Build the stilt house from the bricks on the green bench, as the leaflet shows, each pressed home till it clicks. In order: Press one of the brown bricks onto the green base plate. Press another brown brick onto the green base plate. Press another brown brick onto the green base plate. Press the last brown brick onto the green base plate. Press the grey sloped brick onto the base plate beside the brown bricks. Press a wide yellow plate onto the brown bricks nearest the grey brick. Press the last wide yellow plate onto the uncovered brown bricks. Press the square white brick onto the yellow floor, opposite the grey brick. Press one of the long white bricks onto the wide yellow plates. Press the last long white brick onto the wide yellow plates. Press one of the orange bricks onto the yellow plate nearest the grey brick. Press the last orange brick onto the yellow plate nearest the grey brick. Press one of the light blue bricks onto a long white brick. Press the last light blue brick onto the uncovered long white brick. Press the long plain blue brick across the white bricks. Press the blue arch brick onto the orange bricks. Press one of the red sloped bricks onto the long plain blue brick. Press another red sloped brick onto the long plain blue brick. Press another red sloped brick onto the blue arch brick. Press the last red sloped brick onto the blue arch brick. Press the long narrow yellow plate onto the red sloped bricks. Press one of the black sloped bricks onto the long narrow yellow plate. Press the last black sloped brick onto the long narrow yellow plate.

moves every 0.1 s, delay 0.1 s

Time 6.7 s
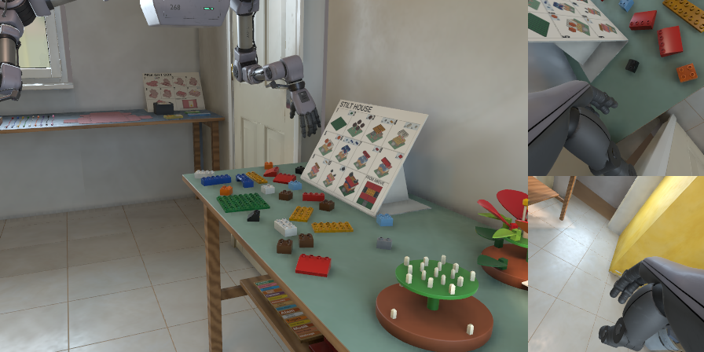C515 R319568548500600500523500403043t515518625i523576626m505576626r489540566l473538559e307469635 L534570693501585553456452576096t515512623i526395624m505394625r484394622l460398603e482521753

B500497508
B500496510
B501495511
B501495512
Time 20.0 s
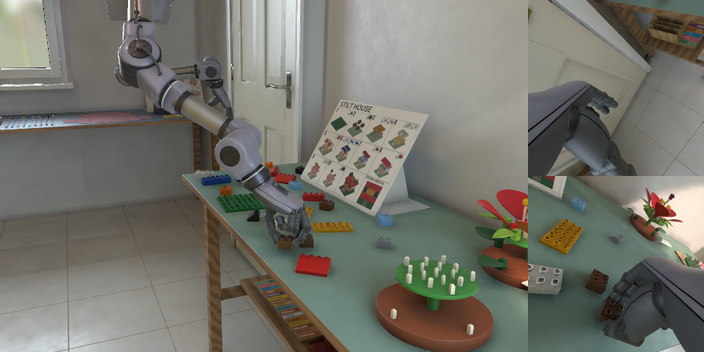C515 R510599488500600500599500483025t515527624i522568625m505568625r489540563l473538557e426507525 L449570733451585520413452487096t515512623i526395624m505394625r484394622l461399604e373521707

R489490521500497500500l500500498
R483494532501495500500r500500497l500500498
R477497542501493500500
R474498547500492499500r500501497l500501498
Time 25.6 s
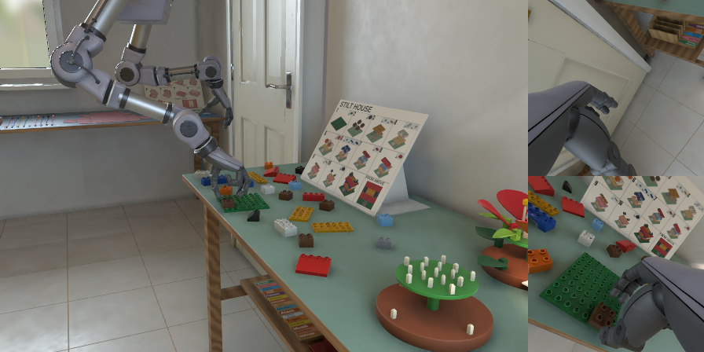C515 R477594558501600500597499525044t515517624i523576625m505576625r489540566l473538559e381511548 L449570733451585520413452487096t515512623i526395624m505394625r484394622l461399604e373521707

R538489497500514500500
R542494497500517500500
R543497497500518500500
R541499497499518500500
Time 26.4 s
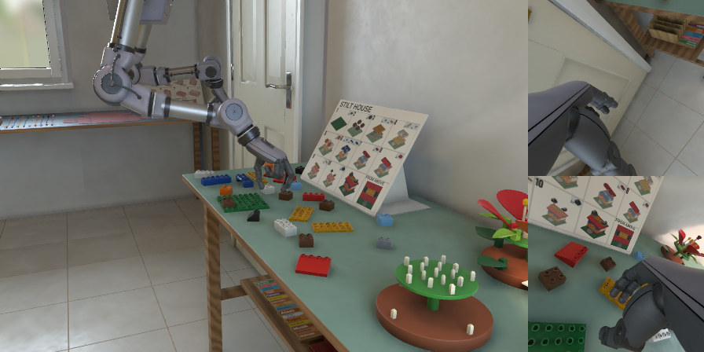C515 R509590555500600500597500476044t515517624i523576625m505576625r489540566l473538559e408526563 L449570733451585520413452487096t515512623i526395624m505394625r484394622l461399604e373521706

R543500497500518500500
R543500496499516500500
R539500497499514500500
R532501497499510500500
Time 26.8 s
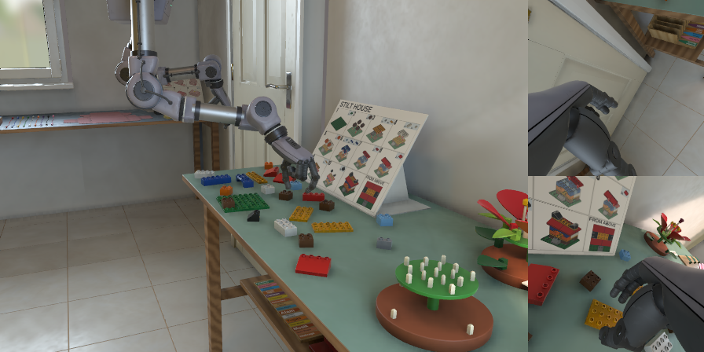C515 R527590553500600500588500453044t515517624i523576625m505576625r489540566l473538559e427528570 L449570733451585520413453487096t515512623i526395624m505394625r484394622l461399604e373521706

R524500498500506500500
R511500499
hold
hold
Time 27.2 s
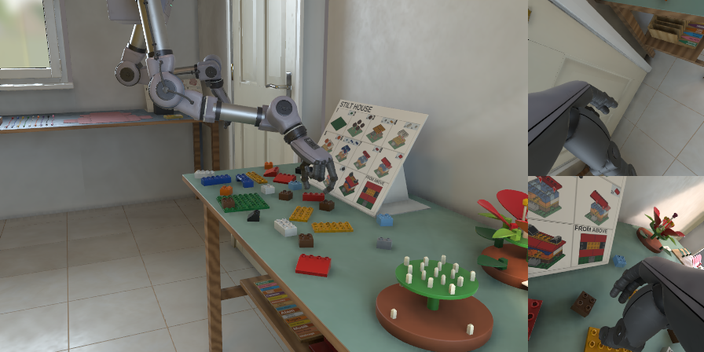C515 R536590552500600500584500446044t515517624i523576625m505576625r489540566l473538559e435528571 L449570733451585520413452487096t515512623i526395624m505394625r484394622l461399604e373521707

hold
R505504504
R510508508
R515512512
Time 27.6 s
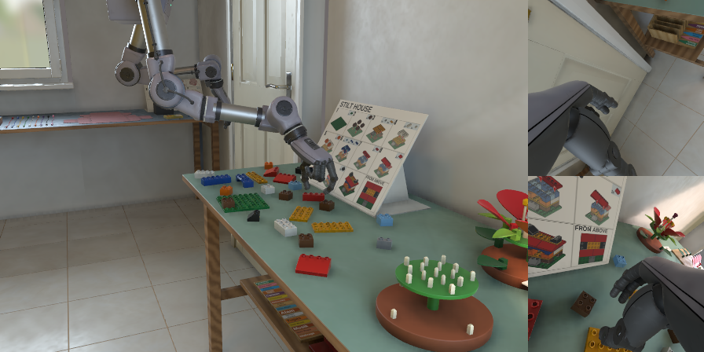C515 R537591553500600500584500446044t515517624i523576625m505576625r489540566l473538559e437528573 L449570733451585520413452487096t515512623i526395624m505394625r484394622l461399604e373521707

R517515512
R513517510
R508517506
R502517502
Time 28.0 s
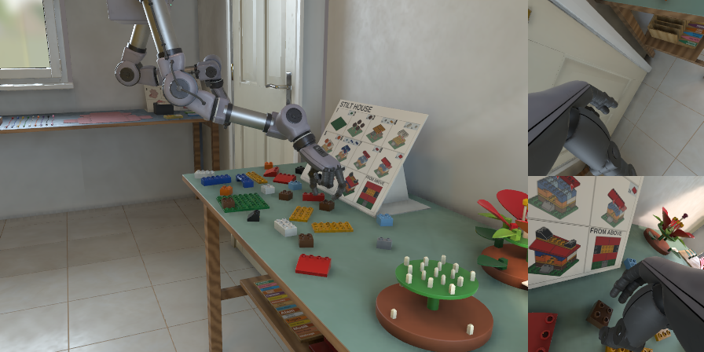C515 R543598557500600500584500446044t515517624i523576625m505576625r489540566l473538559e445526577 L449570733451585520413453487096t515512623i526395624m505394625r484394622l461399604e373521706

R500515500
R500510500500501500500
hold
hold
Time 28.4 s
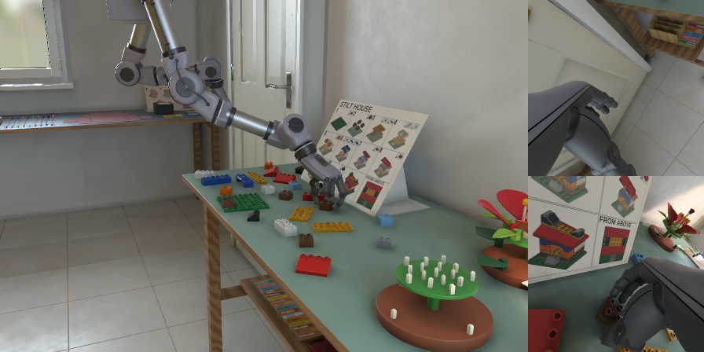C515 R543603557500600500584500445044t515517624i523576625m505576625r489540566l473538559e447526578 L449570733451585520413452487096t515512623i526395624m505394625r484394622l461399604e373521707

hold
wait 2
Rt500503500i500497500m500497500
R501500499t500505500i500495500m500495500
hold
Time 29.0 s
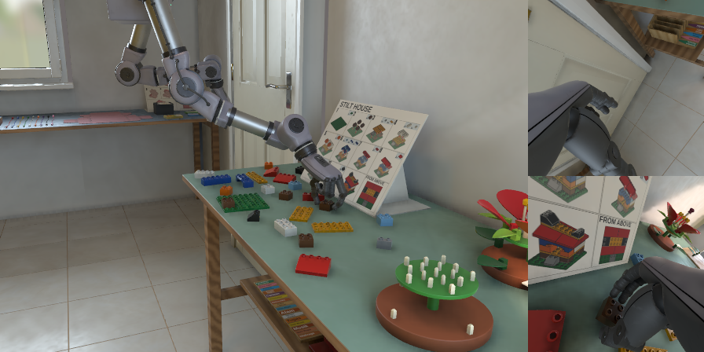C515 R543603557500600500584500445039t515519624i523574625m505574625r489540566l473538559e447526578 L449570733451585520413452487096t515512623i526395624m505394625r484394622l461399604e373521707

Rt500504500i500495500m500495500
Rt500503500i500495500m500495500
Rt500503500i500495500
Rt500503500i500495500m500495500
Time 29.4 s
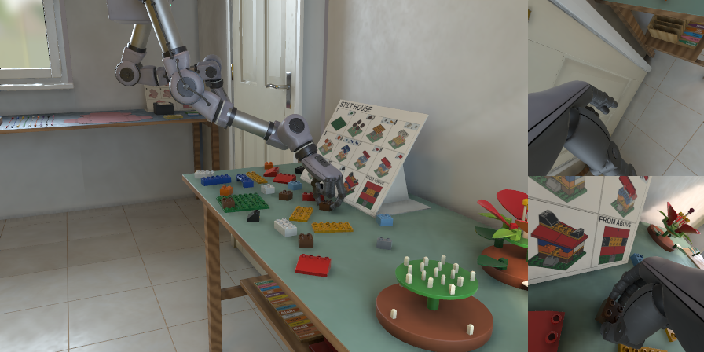C515 R543603557500600500584500445030t515523624i522568625m505568625r489540566l473538559e447526578 L449570733451585520413452487096t515512623i526395624m505394625r484394622l461399604e373521707

R500498500t500499500i500499500m500495500
R500492500t501508499i500497499m500497499
R499486500t502524493i499490497m500492496r500501498l500500498
R495483501500499500500t504537486i499483494m500486493r500500497
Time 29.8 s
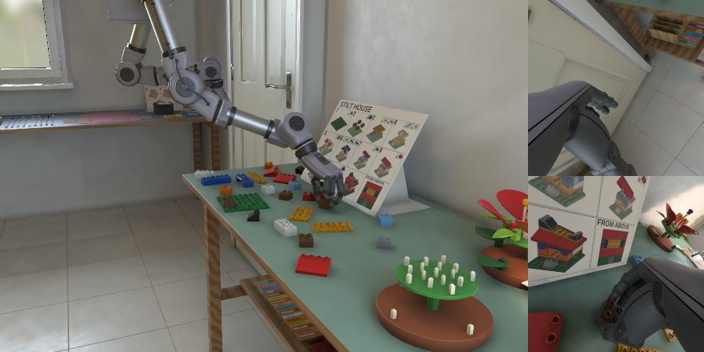C515 R543600557500600500584500445027t515524624i522566625m505566625r489540565l473538559e445526577 L449570733451585520413452487096t515512623i526395624m505394625r484394622l461399604e373521707

R489485502500497500500t504538484i498481493m500483492r500500497l500500497
R477489505500494500500i498479493m500481492r500500497
R465492507500491500500r500500497l500500498
R454495509500486500500r500500497l500500498
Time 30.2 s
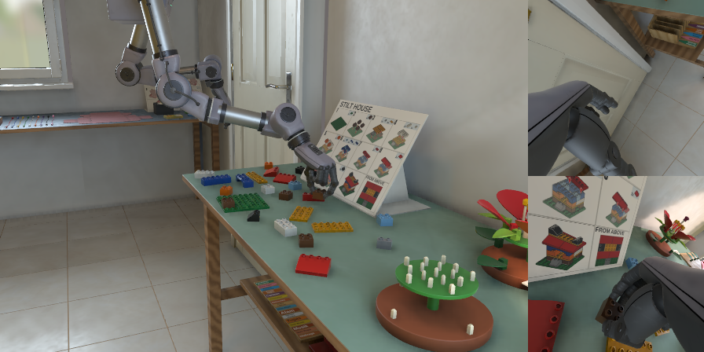C515 R534594559500600500588500452025t515526624i522566625m505566625r489540561l473538556e433529576 L449570733451585520413452487096t515512623i526395624m505394625r484394622l461399604e373521707

R448496510500483500500r500501497l500500498
R448497510500481500500
R451498510501481500500r500501497l500501498
R452498510501481500500
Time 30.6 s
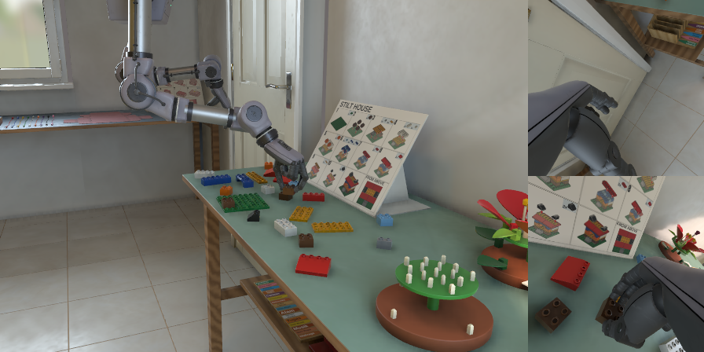C515 R513593564500600500597499477025t514526624i522566625m505566625r488541558l473538553e409528573 L449570733451585520413452487096t515512623i526395624m505394625r484394622l461399604e373521707

R453498509501481500500
R452498509501480500500r500501499l500501499
R451498510501480500500
R449498510501482500500
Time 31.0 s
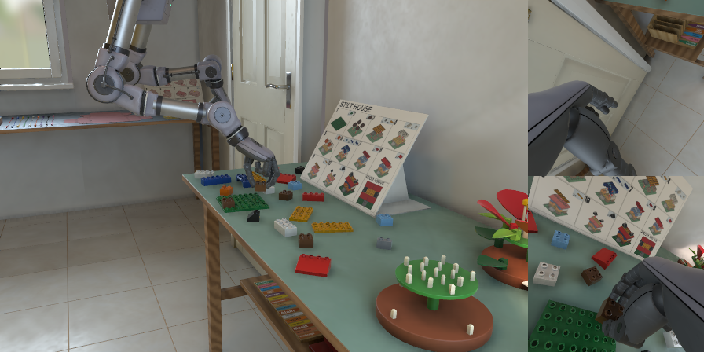C515 R492592569501600500600499506025t514526624i522566625m505566625r488542556l472539552e390522568 L449570733451585520413452487096t515512623i526395624m505394625r484394622l461399604e373521707

R449499510501484500500
R455501509500487500500
R465503507500490500500
R479506505501494501500
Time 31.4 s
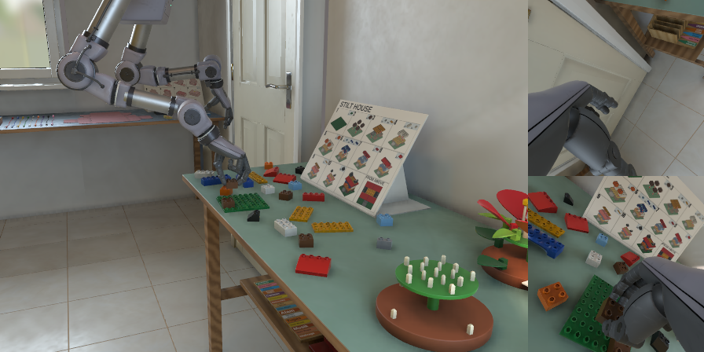C515 R473592573501600500597499525025t514526624i522566625m505566625r488543556l472539552e375514567 L449570733451585520413452487096t515512623i526395624m505394625r484394622l461399604e373521707

R488509502
hold
R498503500
R500501500500500500500
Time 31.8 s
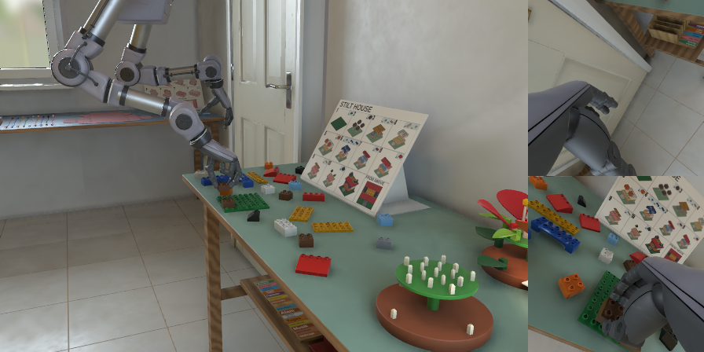C515 R470594574500600501596499527025t514526624i522566625m505566625r488543556l472539552e374513567 L449570733451585520413452487096t515512623i526395624m505394625r484394622l461399604e373521707

R500500500
R500501500
R499506501
R499511501499499500500
R500513501
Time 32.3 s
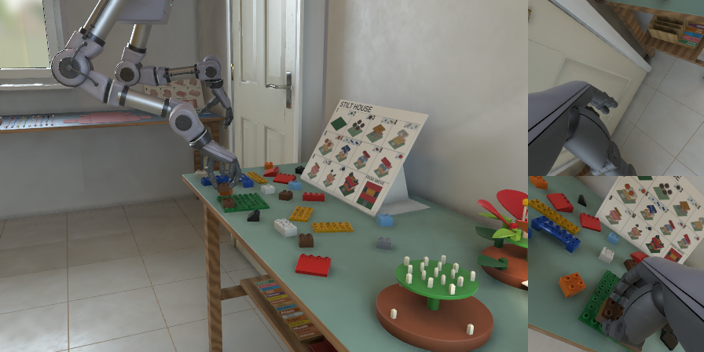C515 R470596574500600501596500527025t514526624i522566625m505566625r488543556l472539552e374513568 L449570733451585520413452487096t515512623i526395624m505394625r484394622l461399604e373521707

R501511500
R501507499
R500504499
R501502500
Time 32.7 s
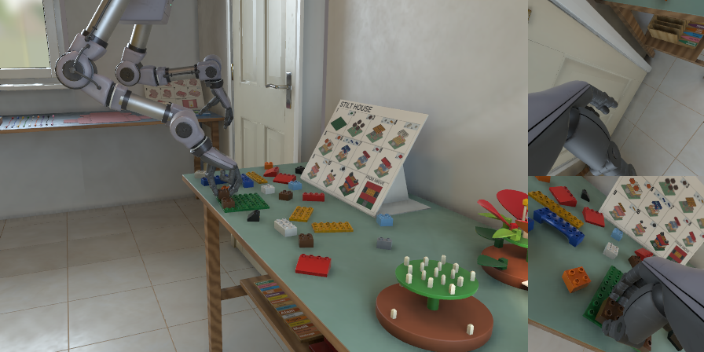C515 R470600574500600500596500528025t514526624i522566625m505566625r488543556l472539552e376514568 L449570733451585520413452487096t515512623i526395624m505394625r484394622l461399604e373521707

R501503500
R500504500
R499506500
R498508500
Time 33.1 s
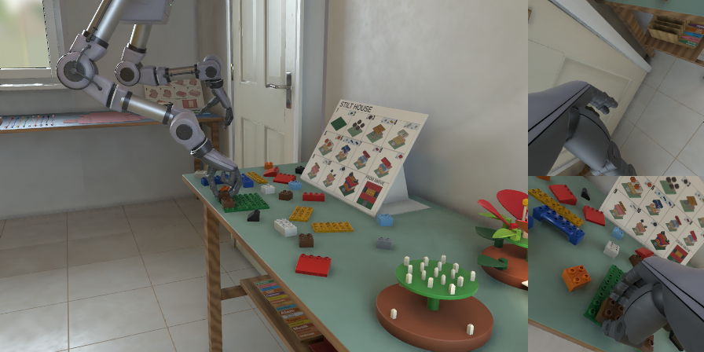C515 R470601574501600500596499528025t514526624i522566625m505566625r488543556l472539552e376515569 L449570733451585520413452487096t515512623i526395624m505394625r484394622l461399604e373521707

R498509500
R497509500t506537485l500501499
R497511500t505537484i498480493m500482492
R497511500
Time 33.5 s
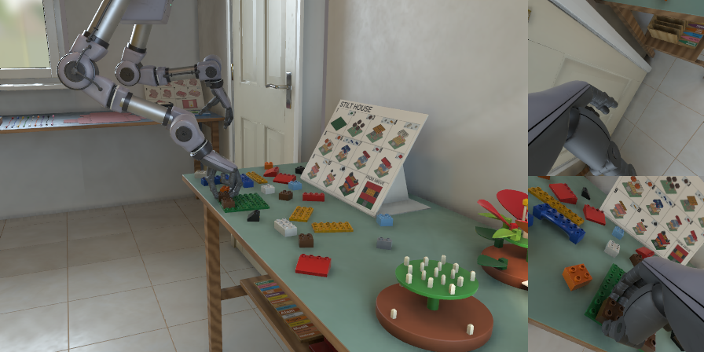C515 R470602574501600500596499528025t515526624i522566625m505566625r488543556l472540551e376515569 L449570733451585520413452487096t515512623i526395624m505394625r484394622l461399604e373521707

hold
hold
R498505500t502520494i499490497m500491497
R499501500500500501500t500501500i500500501m500499500
R499500500t500499500i500501500m500501500
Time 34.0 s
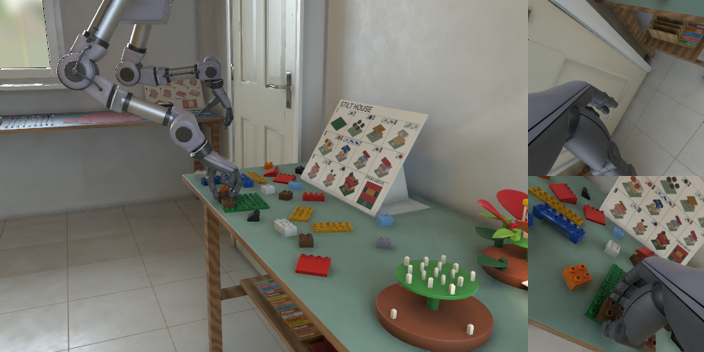C515 R471602574501600500596499528026t515524624i522565625m505565624r488543556l472540551e376515569 L449570733451585520413452487096t515512623i526395624m505394625r484394622l461399604e373521707

hold
Rt500500499i500500499
Ri500501500m500501500
Rt500496500i500505500m500505500
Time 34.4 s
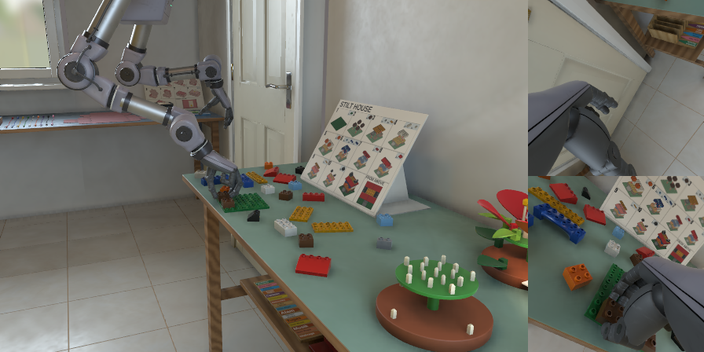C515 R470602574501600500596499528030t514522623i522567625m505567625r488543556l472540551e376515569 L449570733451585520413452487096t515512623i526395624m505394625r484394622l461399604e373521707

Rt501494500i501509500m500509500r500498505l500499504
R501500500t501495501i501507500m500507500r500499505
R501494500t500499501i500503500m500503501r500500506l500499504
R500485499t500500501i500501501m500501501r500499506l500499504
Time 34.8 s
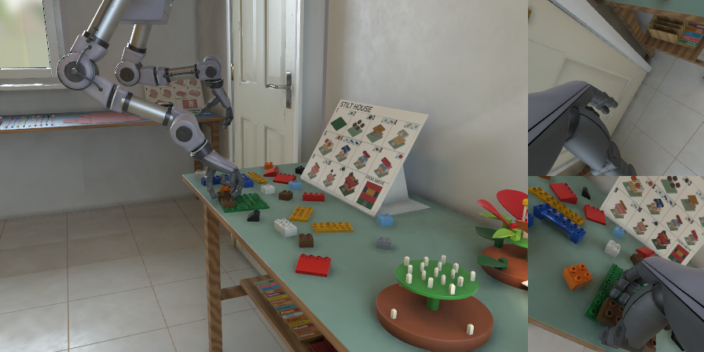C515 R471601574501600500596499528043t515517624i523575625m505576625r488541561l473539555e376515569 L449570733451585520413452487096t515512623i526395624m505394625r484394622l461399604e373521707

R502483495i500501500l500499504
R507486488500501500500r500499503l500499504
R513490478l500499502
R520493467500502500500
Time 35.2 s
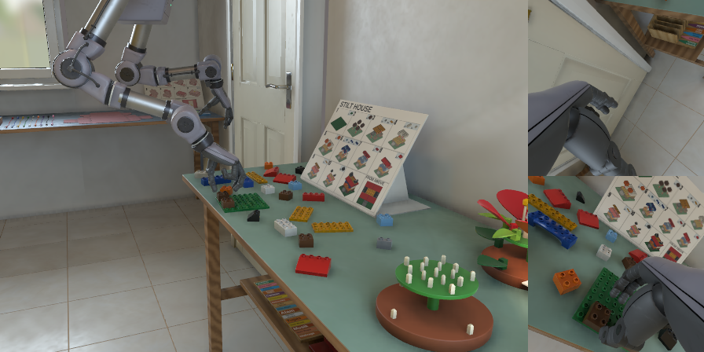C515 R473595569501600500596499527044t515517625i523576625m505576626r489540566l473538559e376513561 L449570733451585520413452487096t515512623i526395624m505394625r484394622l461399604e373521707

R525495458500503500500
R528496454500504500500
R529497452500505500500
R529498452499505500500
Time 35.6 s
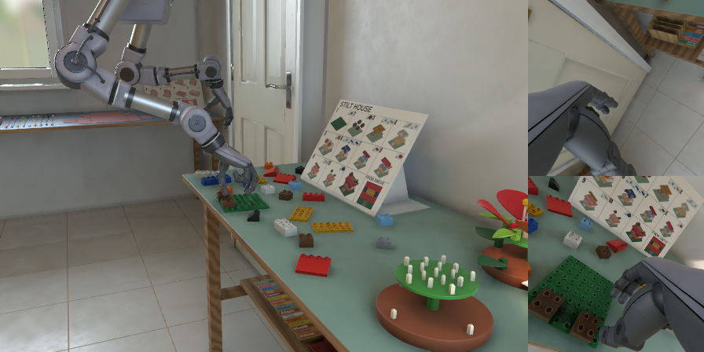C515 R484593550500600501598500522044t515517625i523576625m505576626r489540566l473538559e387510541 L449570733451585520413452487096t515512623i526395624m505394625r484394622l461399604e373521707

R528498453499505500500
R529498452500505500500
R529497451500506500500
R529497452499506500500
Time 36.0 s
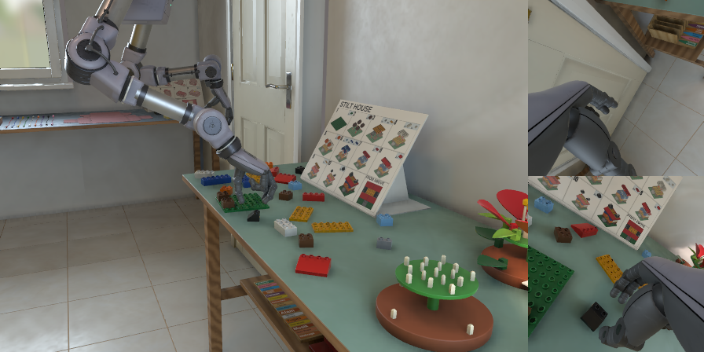C515 R496592529500600501599500514044t515517625i523576625m505576626r489540566l473538559e400505527 L449570733451585520413452487096t515512623i526395624m505394625r484394622l461399604e373521707

R528498453499505499500
R529498452499505499500
R528498452499505500500
R529498453499505500500
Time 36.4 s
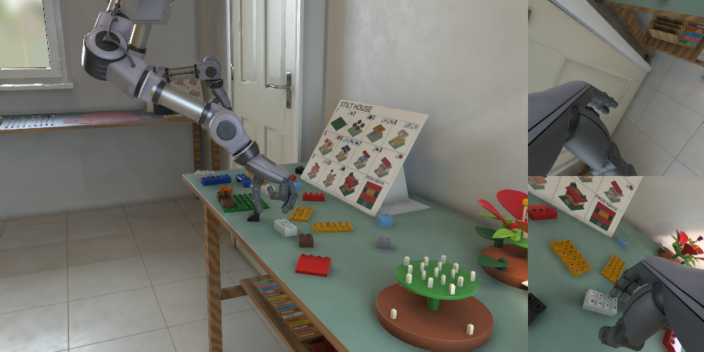C515 R507591508501600500600499507044t515517625i523576625m505576626r489540566l473538559e414503522 L449570733451585520413452487096t515512623i526395624m505394625r484394622l461399604e373521707

R527498456500504500500
R525498460500503500500
R520498466
R515499475499501500500
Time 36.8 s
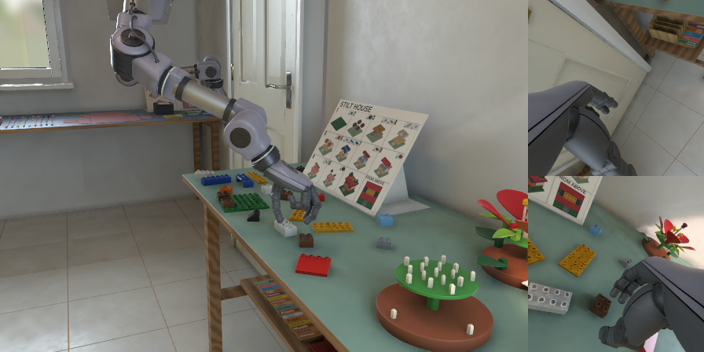C515 R517590491501600501600499502044t515517625i523576625m505576626r489540566l473538559e430502521 L449570733451585520413453487096t515512623i526395624m505394625r484394622l461399604e373521707

R508500485
hold
hold
hold
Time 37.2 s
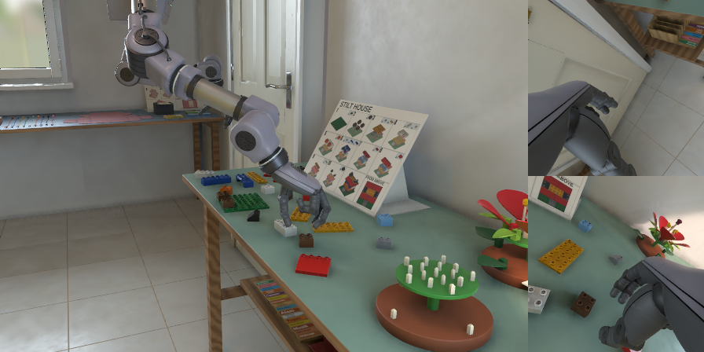C515 R519590487500600500600500502044t515517625i523576625m505576626r489540566l473538559e434502522 L449570733451585520413452487096t515512623i526395624m505394625r484394622l461399604e373521707

R501501501
R503504506
R504507512
R506512518
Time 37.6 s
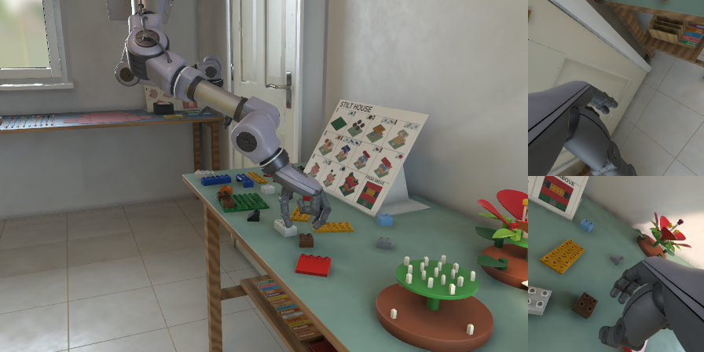C515 R520592489500600500600500502044t515517625i523576625m505576626r489540566l473538559e435504523 L449570733451585520413452487096t515512623i526395624m505394625r484394622l461399604e373521707

R507515520
R506517516
R504518509500500501500
R501517503
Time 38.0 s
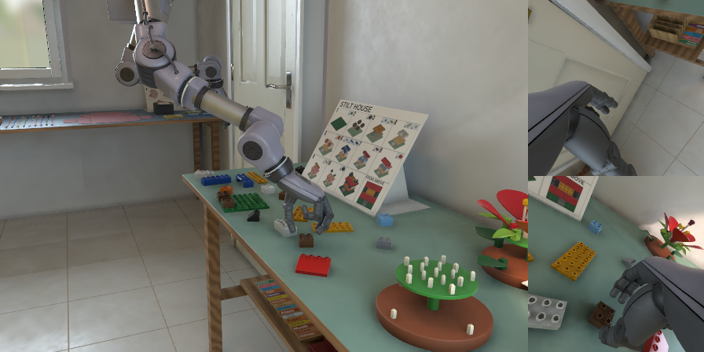C515 R523599496500600500600500502044t515517625i523576625m505576626r489540566l473538559e439509530 L449570733451585520413452487096t515512623i526395624m505394625r484394622l461399604e373521706

R501515501
R500510500
R500503500
hold
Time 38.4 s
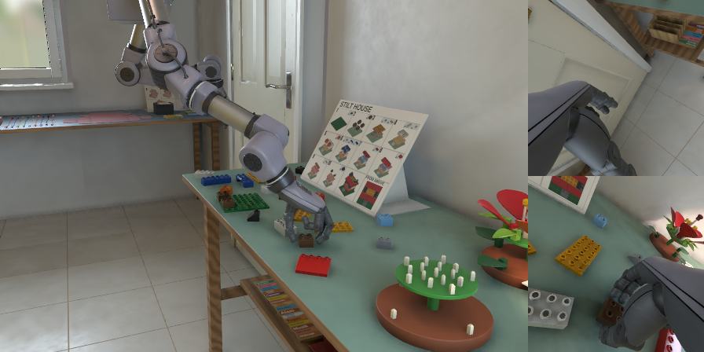C515 R523603496500600500600500502044t515517625i523576625m505576626r489540566l473538559e444510532 L449570733451585520413452487096t515512623i526395624m505394625r484394622l461399604e373521707

hold
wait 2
Rt500504500i500497500m500496500
R501500499t500506500i500496500m500495500
Ri500496500m500495500
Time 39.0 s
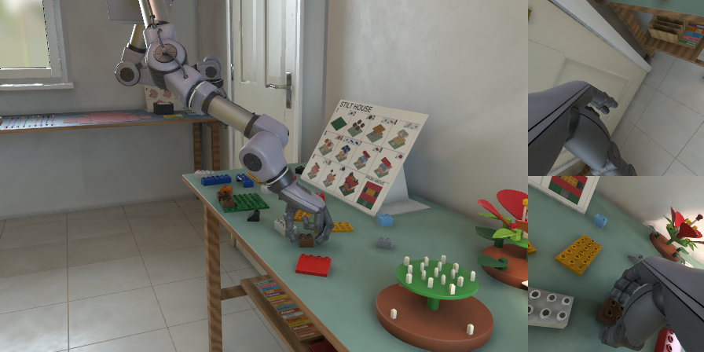C515 R523603496500600500600500502040t515519625i523575625m505574626r489540566l473538559e444509532 L449570733451585520413452487096t515512623i526395624m505394625r484394622l461399604e373521707

R501500500t500505500i500496500m500494500
Rt500505500i500496500m500495500
Rt500505500i500496501m500494500
Rt500500499i500496500m500500499
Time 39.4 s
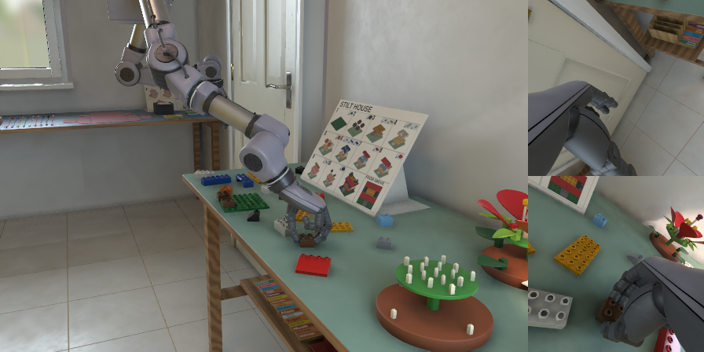C515 R523603496500600500600500502030t515524625i523570625m505568626r489540566l473538559e444509532 L449570733451585520413452487096t515512623i526395624m505394625r484394622l461399604e373521707

R500498500i500495500m500500499
R499492500t501509498i500496499m500495498
R499486500t502525493i499490497m500488496r500500498l500500498
R498485503t504538486i499484494m500482493r500500497
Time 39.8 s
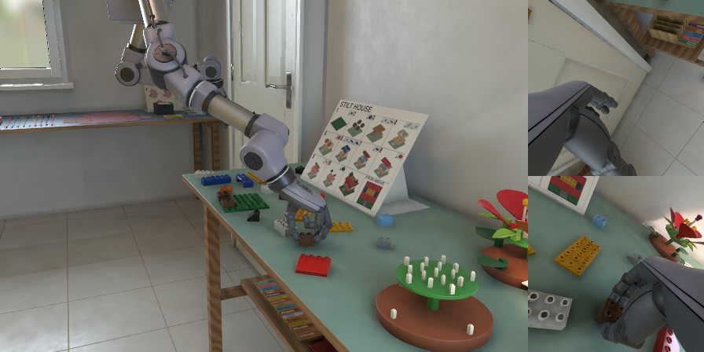C515 R523600496500600500600500502028t515524624i522567626m505567625r489540566l473538559e440509531 L449570733451585520413452487096t515512623i526395624m505394625r484394622l461399604e373521707

R496486509t504541483i498480493m500480492l500500497
R490489519500499500500t505539483r500500497
R484491529500497499500m500480491r500500497l500500498
R479494539501496499500l500500498
